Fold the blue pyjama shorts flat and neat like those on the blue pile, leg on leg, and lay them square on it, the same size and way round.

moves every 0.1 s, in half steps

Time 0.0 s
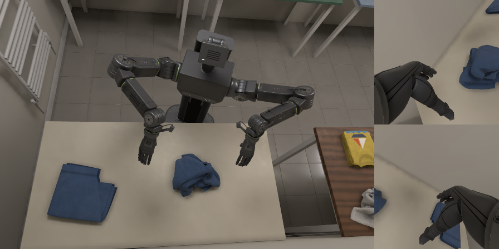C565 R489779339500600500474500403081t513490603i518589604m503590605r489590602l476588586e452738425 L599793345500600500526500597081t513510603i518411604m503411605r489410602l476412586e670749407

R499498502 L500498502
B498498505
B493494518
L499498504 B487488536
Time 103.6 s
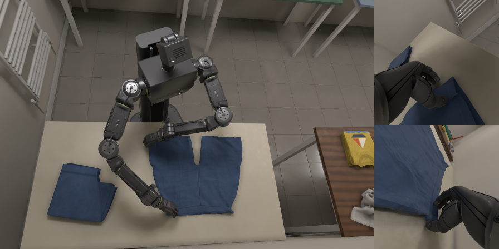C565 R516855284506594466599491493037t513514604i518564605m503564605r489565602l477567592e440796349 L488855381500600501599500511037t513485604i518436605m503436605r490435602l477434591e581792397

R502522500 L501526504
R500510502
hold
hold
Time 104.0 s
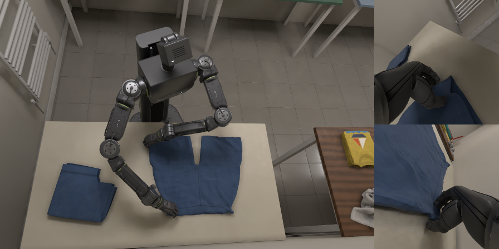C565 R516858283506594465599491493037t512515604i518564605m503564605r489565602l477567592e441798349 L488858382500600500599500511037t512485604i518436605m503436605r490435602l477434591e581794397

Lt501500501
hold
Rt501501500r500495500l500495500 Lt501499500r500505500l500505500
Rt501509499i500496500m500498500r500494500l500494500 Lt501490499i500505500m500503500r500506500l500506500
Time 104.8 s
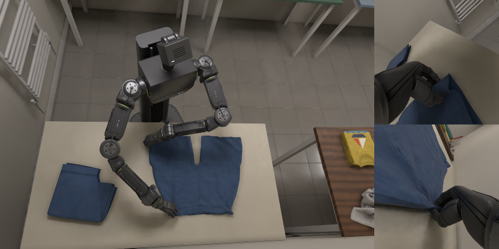C565 R516858283506594466599491493003t514539598i518554603m503555603r489558602l477560592e441798349 L488858381501600500599499511020t513474603i518443604m503440605r490442602l476440591e581794397

Rt499496503i500497501m500498501r500494500l500494500 L500502502t503478493i500512497m500508498r500504500l500504500
Rt499493503i500498500r500495500l500495500 Lt502482493i500511497m500507498r500504500l501504500
Rt499492504i500499501r500496500l500496500 Lt501490497i500507499m500505499r500504500l501504500
Rt499494503m500499501r500496500l500496500 Lt500499501i500503500r500504500l500504500
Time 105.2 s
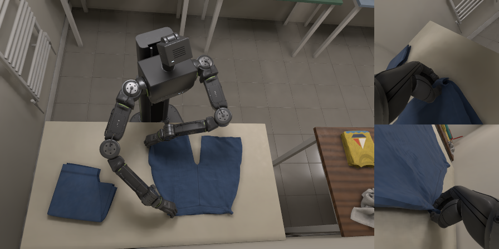C565 R516858283506594466599491493009t513532602i518553604m503554604r489552602l476554592e441798349 L488858381500600500599500511002t514462599i518449603m503446603r490446602l477445591e581795397

Rt500496502r500498500l500498500 Lt500497499i499505499m500503500r500504500l500504500
Rt500496501i500501500r500501500l500501500 Lt500499500i499504499m500503500r500504500l500504500
Rt500497501i500502500m500501500r500501500l501501500 Lt501490496i499509497m500505499
Rt501509497i500496499m500498499r500499500l501499500 Lt503483491i500513495m501507498
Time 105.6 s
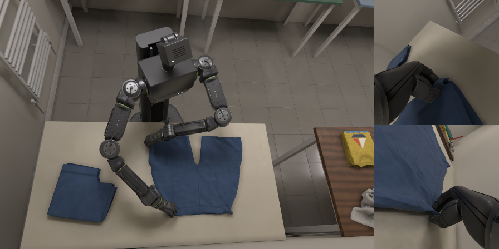C565 R516858283506594466599491493013t513528604i518554604m503554605r489552602l477553592e441798349 L488858381500600500599500511001t513462600i517450604m503448604r490450603l477449591e581795397

Rt502521492i500490497m500494498 Lr500502500l500501500
Rt504529486i499485495m500492497 Lt502485493i500512496l500502500
Ri499486495r500499500l500499500 Lt502482491i499514495m500507498r500502500
Rt503521488i499485495m500494498r500498500l500499500 Lt502481490i498515494
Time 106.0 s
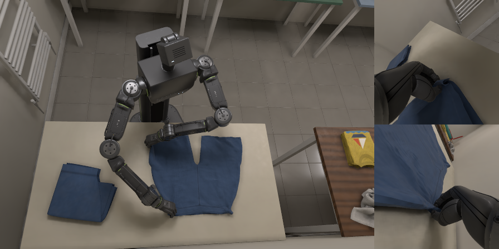C565 R516858283506594466599491493001t513538601i517552604m503550604r489550602l477551592e441798349 L488858381500600500599500511000t514462600i519449604m504449604r490451603l477450591e581795397

Rt503521488l500498500 Lt502480489i498516494m500508497r500503499l500502500
Ri500484494m501493498r500498500 Li498517494m500509497
Rt503522487r500498500l500498500
Ri500483493m501493497r500498500 Li500518493r500502500l500501500
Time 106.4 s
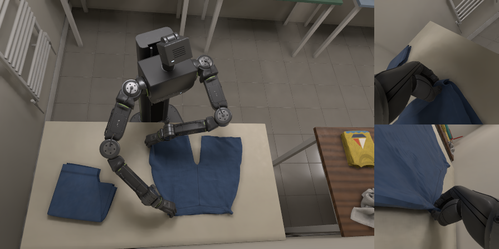C565 R516858283506594466599491493001t513537601i517552605m504549604r489548603l477549592e441798349 L488858382500600500599500511000t513462601i516450605m503451605r489454602l477452591e581795397

Rt503523487m500493497 Lt503478488m501509497r500502500l500502500
Rl500499500 Lr500502500
Lt503478488
Rt504523487r500498499 Lt503477487m500510495r500503500l500501500
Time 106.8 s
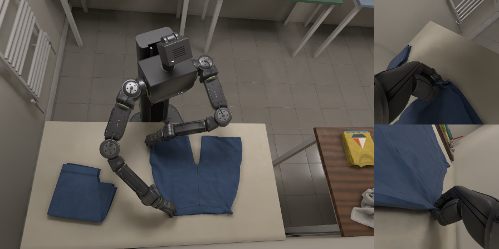C565 R516858283506594466599491493000t513538601i516552605m503549604r489548603l477548592e441798349 L488858381500600500599500511000t514462601i523452605m504450606r489454603l477454591e581795397

Li494516493m500511495
hold
Rm500492497 Li494517493
Ll500501500
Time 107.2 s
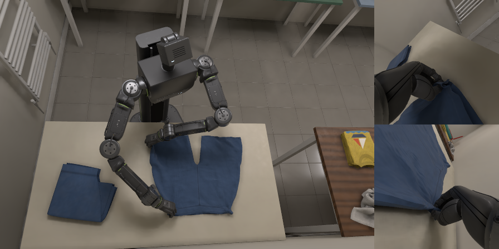C565 R516858283506594466599491493000t513538602i516552605m503549604r489547602l477548592e441798349 L488858381500600500599500511000t514461601i524452605m504450606r489455603l477455591e581795397

hold
Rl500499500
Ri501482494 Lt502477487m500512495
hold
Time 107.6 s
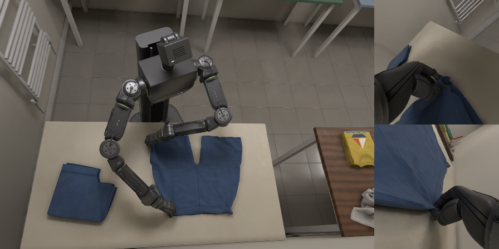C565 R516858283506594465599491493000t514537602i517552605m503549604r489547602l477547592e441798349 L488858381500600500599500511000t515461601i525453605m504450606r489455603l476456591e581795397

R502500501t504524486i500482493 L500498502
R503496503i499482493r501498500 L502486501r500503499
R503488503t503525486m501492497l500499500 L504472501l500501500
R505480503 L509456502t502477487
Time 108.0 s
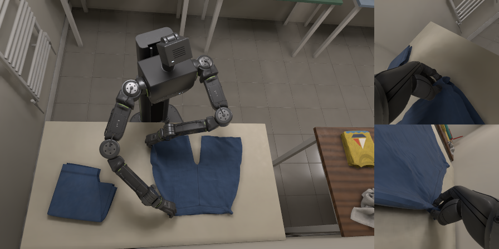C565 R516857283506594466599491493000t515537602i520551605m503548605r490546602l477547592e441797349 L488856381500600500599500511000t514460601i525454605m504451606r489456603l476456591e581794397

R505474503 L513446503t503477487
R507470504i496481492m501492496r500498500e503480495 L517438504
R509468504l500499500 L521434503m500512495
R511466503t503524486 L526430504r501502499
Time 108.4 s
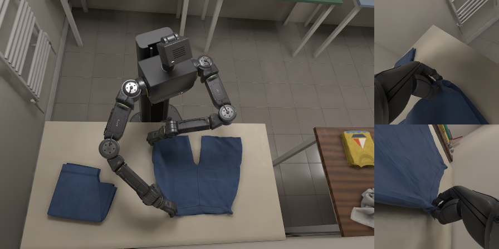C565 R517852283506594466599491493000t514540602i522549605m503548605r490544603l477546592e440795348 L491846381500600499599500511000t512458601i524456604m503451606r489457603l476457591e585788398

R513464503m501491496 L532426503t504478487i492514494l501501500
R515462503 L535424502
R515464504498500500500e507490496 L540424503m502512494e537456518
R517464504499500502500e513484495 L544424504i494516492r500502500l500501500
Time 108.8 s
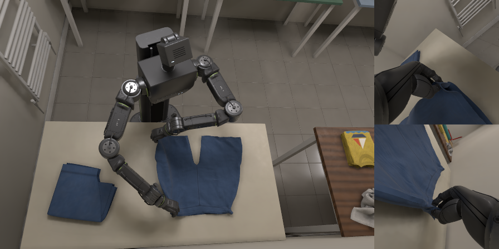C565 R520847284506594465599492494000t514540602i522549605m504548605r490544603l477545592e441792348 L497833381500600499599500511000t511457601i521455605m502451606r489457603l477457591e590781400

R517464504497498505500e518480491 L548426505m502513494r500503500
R519466504498498507500 L554428503
R521470503498498507500 L558432502
R522472505498498507500 L563436503t506478487
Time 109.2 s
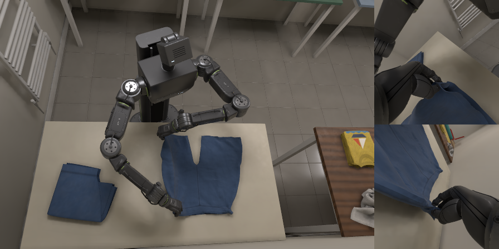C565 R523842284503593464600495495000t514540602i522549605m504548605r490544603l477545592e443788347 L506822381500600499599500511000t510457601i520455605m501451606r489458603l477458591e598775405

R524472505496498507500 L563440503
R522474505498498507500 L561446504i496517492
R519478504498498507500 L558452502l500501500
R517480504 L554458503i496518491
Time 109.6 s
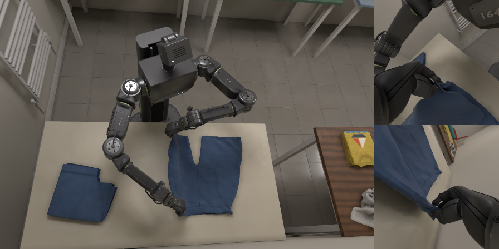C565 R526838284500593463600499496000t514540602i522549605m504548605r490544603l477545592e446786346 L516813381500600499599500511000t510457601i519454606m500451607r489458603l477458591e606773411

R515484503499498504500 L544466504i497519491
L528478504
R505494503 Lt507478486
Lm504514494
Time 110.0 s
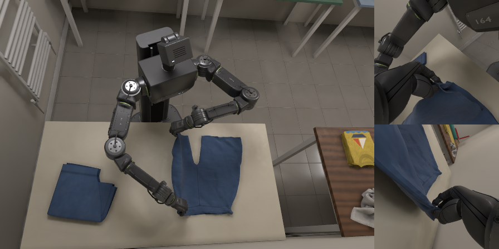C565 R528836284499593463600500497000t514540602i522549605m504548605r490544603l477545592e448785346 L520809381500600500599500511000t510457601i519454606m500451607r489458604l477459591e609772415

hold
hold
hold
Lr501504498
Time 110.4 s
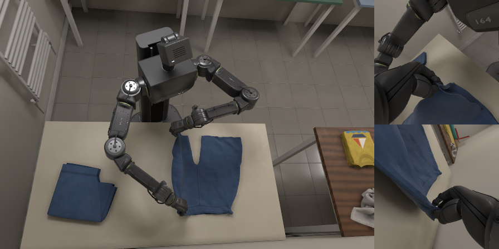C565 R528836284499593463600500497000t514540602i522549605m504548605r490544603l477545592e448785346 L520809381500600500599500511000t510457601i519454606m504450608r489457604l477459591e609772415

hold
hold
hold
B502506500
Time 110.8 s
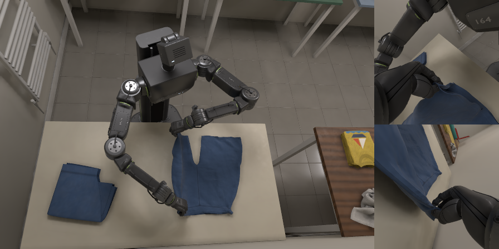C565 R528836284499593463600500497000t514540602i522549605m504548605r490544603l477545592e448785346 L520809381500600500599500511000t510457601i519454606m504450608r489457604l477459591e609772415

B506516500
B511529499
B515540500
B519550500
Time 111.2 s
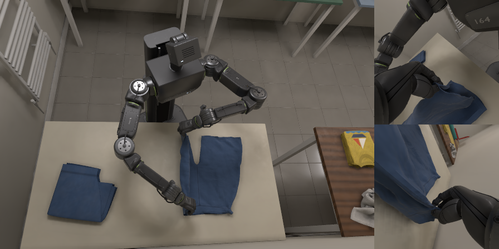C565 R542836285499593463600500497000t514540602i522549605m504548605r490544603l477545592e460785347 L534809383500600500599500510000t510457601i519454606m504450608r489457604l477459591e621772417

B522557500
B523561499
B523561499
B522559500
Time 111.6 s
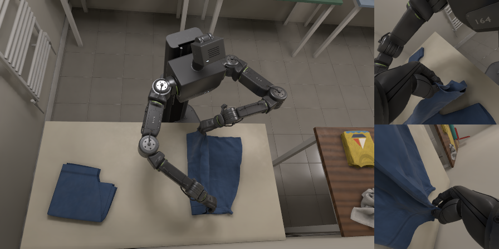C565 R568836288499593463600500496000t514540602i522549605m504548605r490544603l477545592e485785350 L561809386500600500599500510000t510457601i519454606m504450608r489457604l477459591e647772419

B521555500
B518549500
L499498502 B515539500
B511528500
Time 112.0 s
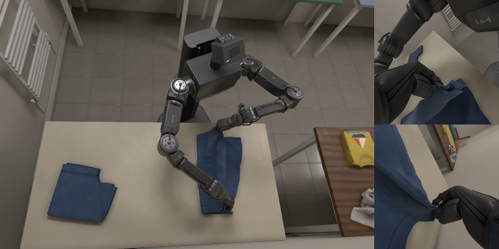C565 R589836290498593463600500497000t514540602i522549605m504548605r490544603l477545592e507785352 L582809388500600500599500510000t510457601i519454606m504450608r489457604l477459591e669772421

B506515500
hold
hold
hold
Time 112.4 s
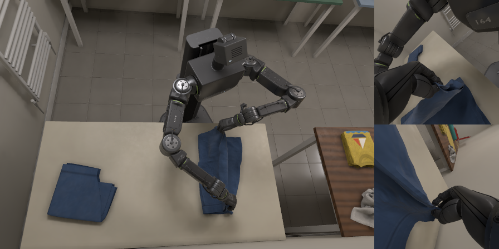C565 R590836290499593463600500496000t514540602i522549605m504548605r490544603l477545592e511785352 L583809388500600500599500510000t510457601i519454606m504450608r489457604l477459591e673772421

R502498501
hold
hold
hold
